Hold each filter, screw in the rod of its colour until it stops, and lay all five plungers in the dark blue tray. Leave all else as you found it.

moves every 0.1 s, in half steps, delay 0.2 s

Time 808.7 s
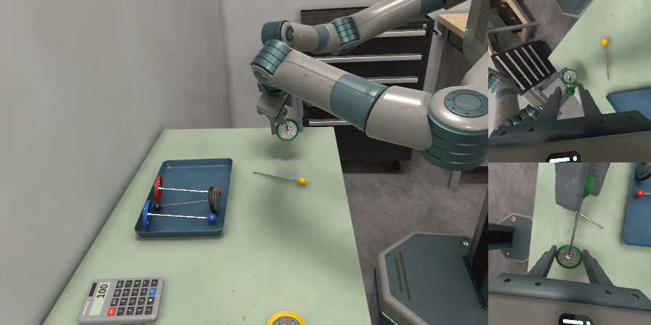C531 R521631500507598483401509509066e572584574 L517606479511570570451565443042e575570379

L501498501494470470500
L501498501492444445500
L504498502488424423500
R504496502496500501500 L506494503484414410500e490478504
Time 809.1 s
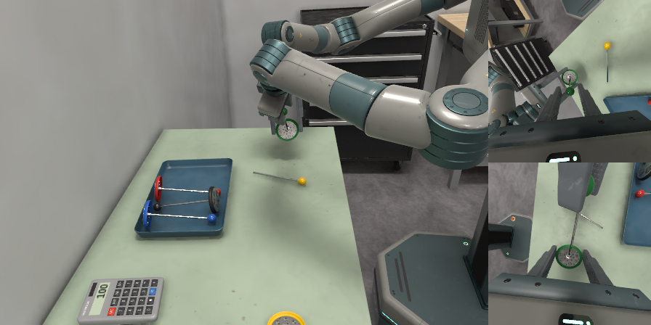C531 R521631500507598483401509509066e572584574 L517606479512571570463568437042e575570379

R506492500493498504500 L512492510484422408500
R513486499483498508500 L523480522485446412500
R517480498474496513500 L539474535491474421500
R521476496464496517500 L548466545499498426500
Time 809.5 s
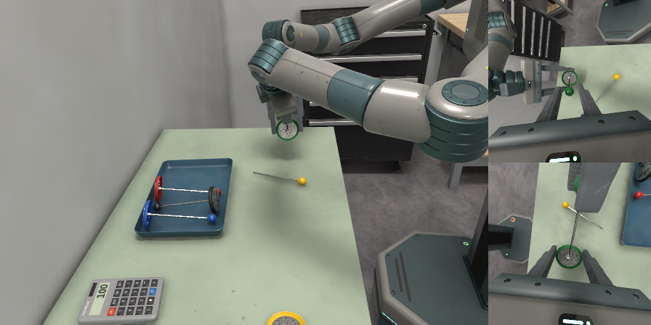C531 R521631500506598480401508508066e572584575 L518606479515570570530564429042e574566379

R523470495460494519500 L553466549507510432500
R524468494456492520500 L553468549513512435500
R526468492456492520500 L551472548519510438500
R526468492457492522500e555568555 L550476547521506441500e480544549
